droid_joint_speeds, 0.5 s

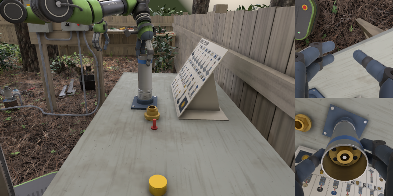R joints -7 11 89 -40 -110 -82, 513 -236 194, 0 0 -100, 21 98 -1, 51, tips 0 -34 144, 12 33 147, -12 34 146. L joints -4 -1 103 -16 -65 -154, 521 221 193, 0 0 -100, 94 34 0, 29, tips 0 24 145, 12 -23 147, -12 -23 146. Torso joints 816. Base. Camera 34 -935 365, 54 76 -37, 82 -57 1

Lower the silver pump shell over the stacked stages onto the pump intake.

[0.02, -0.02, 0.07, 0.03, 0.03, -0.13, 0.54, 0.000, -0.052, 0.011, 0.000, 0.045, 0.008, 0.000, 0.046, 0.008, 0.00, -0.01, 0.01, 0.00, 0.00, 0.00, 0.77, 0.000, 0.000, 0.000, 0.000, 0.000, 0.000, 0.000, 0.000, 0.000, 0.000, 0.000, 0.000, 0.000]
